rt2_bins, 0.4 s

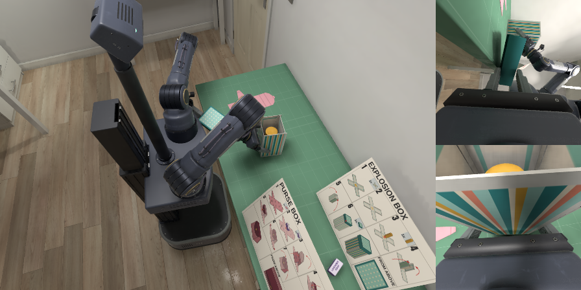R 448 25 61, 73 0 -68, -1 -100 0, 105. L 163 272 36, 64 -76 -6, 2 -6 100, 35. Base. Camera 172 -635 1154, 4 53 -85, 98 -17 -6

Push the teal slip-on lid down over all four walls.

0 128 128 128 128 128 128 17 128 135 124 145 135 123 162 128 128 128
